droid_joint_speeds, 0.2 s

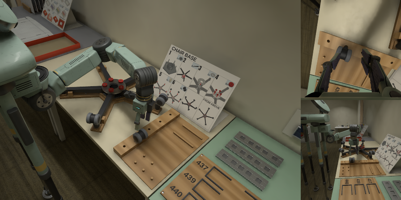R joints -4 105 76 107 70 100 145, 504 -351 119, 0 4 -100, 95 32 1, 61. Torso joints 532. Base. Camera 38 -827 828, 55 51 -66, 71 -70 6

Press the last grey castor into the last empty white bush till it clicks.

[0.15, -0.05, -0.06, 0.07, 0.04, 0.08, 0.81, 0.49, -0.003, 0.000, 0.000, 0.00]
